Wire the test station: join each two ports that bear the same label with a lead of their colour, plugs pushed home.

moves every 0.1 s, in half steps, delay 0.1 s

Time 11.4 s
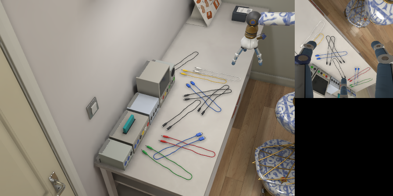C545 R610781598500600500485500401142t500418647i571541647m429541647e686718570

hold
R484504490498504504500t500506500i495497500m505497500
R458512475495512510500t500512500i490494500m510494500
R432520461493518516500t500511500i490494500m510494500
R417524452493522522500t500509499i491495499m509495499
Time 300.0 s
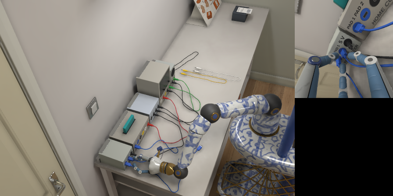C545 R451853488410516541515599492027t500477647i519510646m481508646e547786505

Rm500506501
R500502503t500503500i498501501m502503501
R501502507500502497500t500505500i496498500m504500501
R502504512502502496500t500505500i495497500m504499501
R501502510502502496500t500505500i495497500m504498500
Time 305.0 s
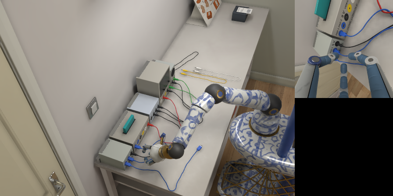C545 R468837486446571546554571455028t500477647i519511646m481511646e552764515

R552498511497540497500
R552500511497540497500
R550500513497540497500
R550500513497540497500
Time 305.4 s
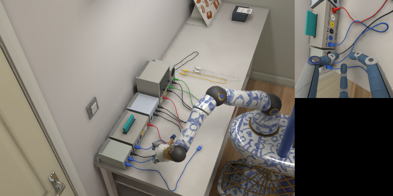C545 R480837489462573557540569439029t500477647i519511646m481511647e553764512

R550500510497540497500e496510495
R550500510497540497500
R550500513497540497500
R550502513496540498500
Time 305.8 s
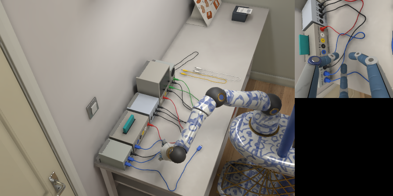C545 R491837491481575564522567429029t500477647i519511646m481511647e552765511

R550502513496540498500
R550502513496540498500
R550504513496540498500
R550506513496538498500e508482501
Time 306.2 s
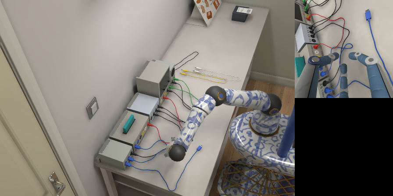C545 R502838494500577564500564423029t500477647i519511646m481511647e552764512

R549508514496538498500e516474494
R550512513497540500500e511480504
R549516514496540501500
R546518514496538501500
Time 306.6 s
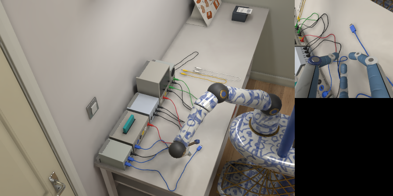C545 R514840496518578560478562425029t500477647i519511646m481511647e554760513

R544522512496538501500
R543526513496540498500e504492517
R540530516496538498500e516478494
R534532515496530501500e522472479
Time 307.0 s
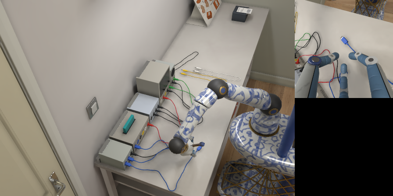C545 R524846499533580550457560433029t500477647i519511646m481511647e555758517

R527530516497522503500e517478480
R515518511498512501500e509490489
hold
R500500500
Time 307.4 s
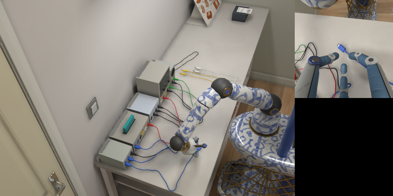C545 R529851501539581544447558439029t500477647i519511646m481511647e558753513

hold
R503502503502500499500
R510512512506500495500
R518522521511500491500e493516485
R519528523514502488500e490522479
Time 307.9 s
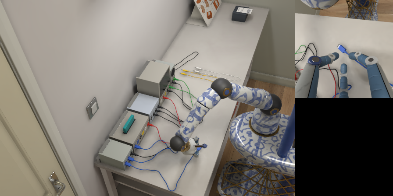C545 R530852503540580545448560440029t500477647i519511646m481511647e558754513

R520528520513502491500e489524481
R514526517509500495500e491518487
R510520512505500496500e495512491
R510514512
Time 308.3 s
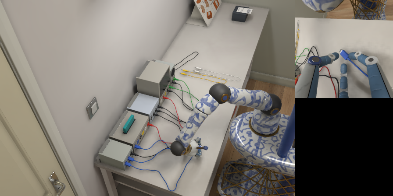C545 R534858507545573551452569446029t500477647i519511646m481511647e556759509

R510510512
R506504508
hold
hold
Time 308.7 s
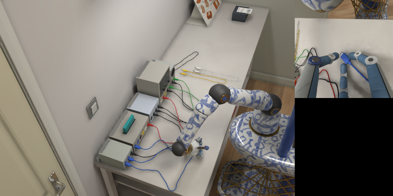C545 R536860509546572552452569446028t500477647i519510646m481510646e556759509

Rt500506500i496499501m504499501
R501502502t500511500i491496501m508496501
Rt500503499i497499499m504499499
Rt500506497i492496496m509496496
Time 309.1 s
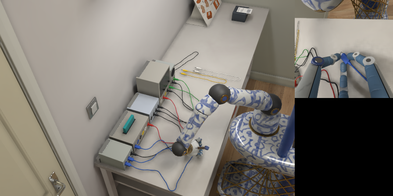C545 R536860509546572552452569446017t500485647i515507647m485507647e556759509

Rt500507496i488495493m512495493
hold
Rm511496494
hold
